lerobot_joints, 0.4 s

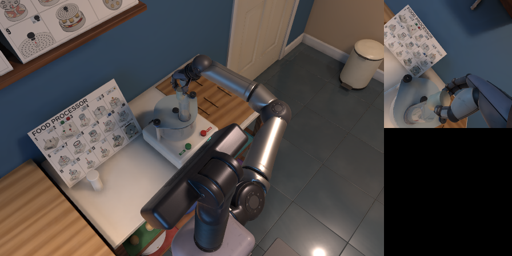R joints 136 72 49 86 -83 -57 9, 546 -388 366, 0 1 -100, 100 2 0, 26, tips 13 17 104, 20 57 105, 5 55 105, -8 36 47. Torso joints 841. Base. Camera -90 198 1257, 42 -43 -80, -71 -70 0
{"j1.pos": 135.8, "j2.pos": 72.3, "j3.pos": 48.7, "j4.pos": 85.6, "j5.pos": -82.9, "j6.pos": -57.4, "j7.pos": 9.2, "grip.pos": 32, "thumb_x.pos": 12.8, "thumb_y.pos": 17.3, "thumb_z.pos": 104.3, "index_x.pos": 19.5, "index_y.pos": 56.6, "index_z.pos": 105.3, "middle_x.pos": 4.8, "middle_y.pos": 55.1, "middle_z.pos": 105.3, "ring_x.pos": -8.3, "ring_y.pos": 36.1, "ring_z.pos": 46.8, "t1.pos": 840.7, "forward.pos": 0.0, "left.pos": 0.0, "turn_left.pos": 0.0}

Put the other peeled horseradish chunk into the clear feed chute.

{"j1.pos": 136.2, "j2.pos": 75.0, "j3.pos": 47.8, "j4.pos": 86.3, "j5.pos": -83.7, "j6.pos": -57.1, "j7.pos": 7.5, "grip.pos": 14, "thumb_x.pos": 13.7, "thumb_y.pos": 31.1, "thumb_z.pos": 101.3, "index_x.pos": 18.6, "index_y.pos": 48.8, "index_z.pos": 103.4, "middle_x.pos": 4.7, "middle_y.pos": 48.7, "middle_z.pos": 103.1, "ring_x.pos": -8.3, "ring_y.pos": 36.1, "ring_z.pos": 46.7, "t1.pos": 840.7, "forward.pos": 0.0, "left.pos": 0.0, "turn_left.pos": 0.0}
